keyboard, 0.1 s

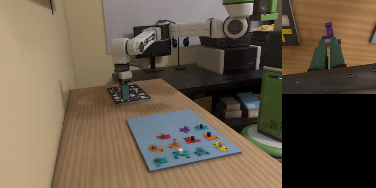R -96 336 988, 0 100 0, 47 0 -88, 11. Base. Camera 404, -2 32 95, 100 6 0

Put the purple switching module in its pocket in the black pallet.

> a7 w20 q8 x4
